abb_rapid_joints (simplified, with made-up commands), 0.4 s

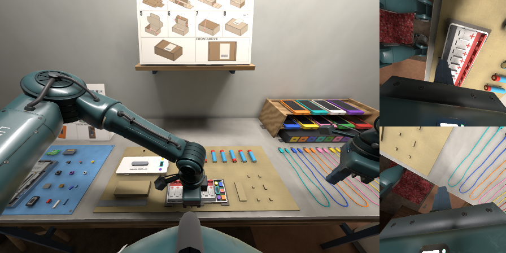R joints 109 96 -104 122 -89 95 -19, 317 -425 140, 0 0 -100, 72 -70 0, 0. L joints 102 9 -116 117 90 -64 15, 304 -5 42, 0 0 -100, 100 1 0, 0. Torso joints 403. Base. Head 0 38. Camera 116 0 494, 79 0 -61, 0 -100 0
T_ROB_R: MoveAbsJ [108.9,95.7,-103.8,121.8,-89.0,95.4,-19.3], v10, fine, tool0;
T_ROB_R: g_MoveTo 0.0;
T_ROB_L: MoveAbsJ [101.8,9.2,-115.5,116.7,90.5,-63.6,15.1], v10, fine, tool0;
T_ROB_L: g_MoveTo 0.0;
Set_torso [403.0];
Set_base [0.0,0.0,0.0];
Set_head [0.0,37.9];

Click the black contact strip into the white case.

T_ROB_R: MoveAbsJ [108.9,95.5,-103.9,121.6,-89.0,95.3,-19.4], v10, fine, tool0;
T_ROB_L: MoveAbsJ [100.2,8.7,-116.8,115.8,88.7,-62.7,15.3], v30, fine, tool0;
Set_head [0.1,37.8];
